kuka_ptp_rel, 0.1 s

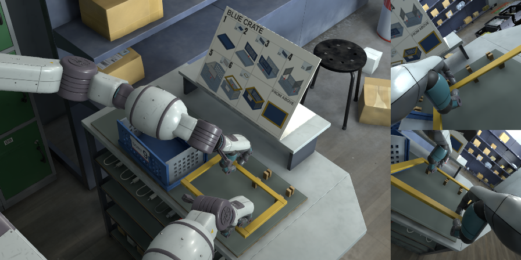R joints 49 62 -48 100 48 -46 26, 709 -389 72, 5 1 -100, 98 19 5, 4, tips 24 40 133, 27 74 135, 9 55 81. L joints 82 -1 -83 60 25 -73 80, 846 -191 72, 5 1 -100, -98 -19 -5, 4, tips 24 -39 133, 27 -72 135, 9 -55 82. Torso joints 522. Base. Camera 150 -1083 1361, 37 61 -70, 86 -52 0

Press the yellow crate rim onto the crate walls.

R: PTP_REL {A1 1.03, A2 0.74, A3 0.47, A4 1.34, A5 1.01, A6 -1.59, A7 0.14}
R: GRIP(0.2)
L: PTP_REL {A1 1.06, A2 0.58, A3 0.56, A4 1.68, A5 0.80, A6 -1.57, A7 -0.34}
L: GRIP(0.2)
